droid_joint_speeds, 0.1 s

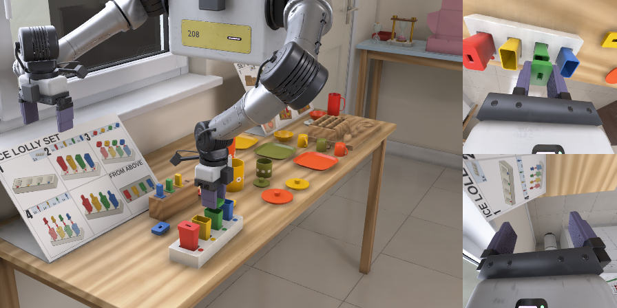R joints 52 32 -47 105 62 -115 54, 512 -188 336, 0 0 -100, 0 100 0, 94. L joints 80 20 -137 123 48 -56 -151, 282 107 112, 0 0 -100, -100 2 0, 30. Torso joints 419. Base. Camera 1361 731 747, -82 -44 -38, -48 88 1

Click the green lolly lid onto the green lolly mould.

[0.00, 0.00, 0.00, 0.00, 0.00, 0.00, 0.00, 0.00, -0.07, -0.01, -0.01, -0.07, -0.04, 0.02, 0.03, 0.81, -0.001, 0.000, 0.000, 0.00]
